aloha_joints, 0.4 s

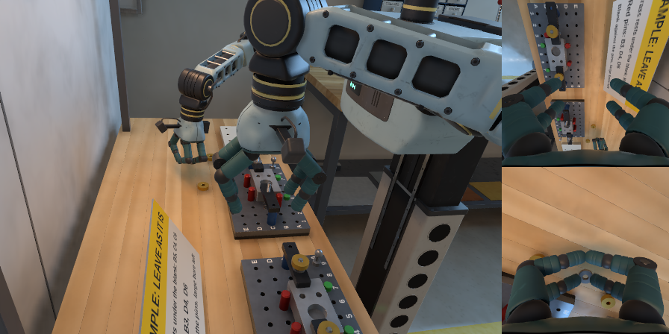R joints 71 46 -87 100 -110 74 -58, 496 -170 34, 13 6 -99, 40 -91 0, 0, tips 19 -6 109, 19 7 109, -19 14 109, -19 -14 109. L joints 122 73 -108 118 -76 97 44, 403 300 251, 0 0 -100, 100 -1 0, 64, tips 19 40 124, 19 -39 124, -19 -40 124, -19 40 124. Torso joints 738. Base. Camera 513 667 516, -20 -84 -50, -98 18 9
[2.134, 1.269, -1.878, 2.051, -1.320, 1.701, 0.762, 0.57, 0.019, 0.040, 0.124, 0.019, -0.039, 0.124, -0.019, -0.040, 0.124, -0.019, 0.040, 0.124, 1.234, 0.795, -1.526, 1.741, -1.917, 1.298, -1.009, 0.00, 0.019, -0.006, 0.109, 0.019, 0.007, 0.109, -0.019, 0.014, 0.109, -0.019, -0.014, 0.109, 0.738, 0.000, 0.000, 0.000]

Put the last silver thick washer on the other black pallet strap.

[2.134, 1.269, -1.879, 2.051, -1.321, 1.701, 0.761, 0.57, 0.019, 0.041, 0.124, 0.019, -0.039, 0.124, -0.019, -0.039, 0.123, -0.019, 0.040, 0.124, 1.318, 0.670, -1.482, 2.005, -1.894, 1.504, -0.660, 0.00, 0.019, -0.006, 0.108, 0.019, 0.005, 0.107, -0.019, 0.011, 0.108, -0.019, -0.010, 0.107, 0.738, 0.000, 0.000, 0.000]
